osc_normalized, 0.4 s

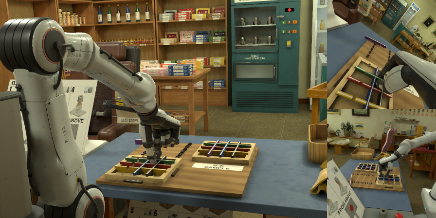R 529 49 41, 4 2 -100, 100 5 4, 0, tips 21 51 176, 23 77 178, 8 59 90, -14 60 81, -31 59 74. Base. Camera -547 -558 464, 86 46 -21, 46 -89 -5

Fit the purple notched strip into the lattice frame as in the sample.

[0.007, 0.006, 0.103, 0.000, 0.000, 0.000, 0.89, -0.002, -0.029, 0.001, -0.003, 0.051, 0.000, 0.007, 0.014, 0.045, 0.002, -0.022, 0.028, -0.007, -0.001, 0.026, 0.000, 0.000, 0.000]
